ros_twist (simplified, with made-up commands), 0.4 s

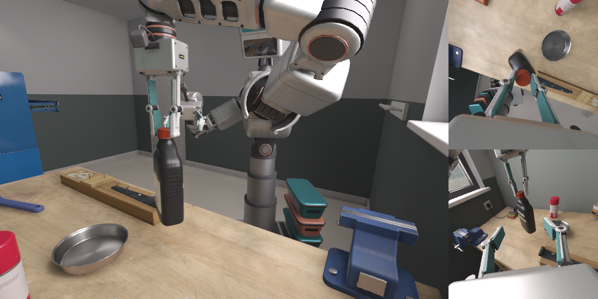R 339 315 295, -6 96 -26, 100 6 1, 98. L 332 534 320, 0 2 -100, 94 -34 0, 36. Camera 179 1028 395, 3 -97 -24, -100 -4 1

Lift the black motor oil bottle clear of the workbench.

right_twist: {linear: {x: 0.001, y: -0.001, z: 0.002}, angular: {x: 0.00, y: 0.00, z: 0.00}}
right_gripper: {position: 0.098}
left_twist: {linear: {x: 0.006, y: -0.196, z: 0.001}, angular: {x: -0.01, y: 0.01, z: -0.62}}
left_gripper: {position: 0.027}
